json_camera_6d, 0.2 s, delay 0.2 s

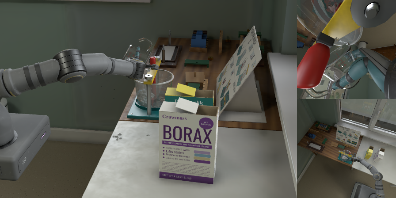R -58 -165 1813, 10 -70 71, -39 63 67, 80, tips 11 -11 103, 18 84 105, 3 81 106. Base. Camera 821, -1 -91 -42
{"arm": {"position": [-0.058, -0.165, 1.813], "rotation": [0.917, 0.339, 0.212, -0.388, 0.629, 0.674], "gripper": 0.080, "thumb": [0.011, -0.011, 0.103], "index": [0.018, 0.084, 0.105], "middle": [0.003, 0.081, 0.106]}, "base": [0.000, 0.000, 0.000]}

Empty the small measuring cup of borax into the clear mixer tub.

{"arm": {"position": [-0.073, -0.162, 1.820], "rotation": [0.998, 0.043, 0.041, -0.060, 0.780, 0.623], "gripper": 0.066, "thumb": [0.013, 0.033, 0.104], "index": [0.017, 0.056, 0.106], "middle": [0.004, 0.057, 0.102]}, "base": [0.000, 0.000, 0.000]}
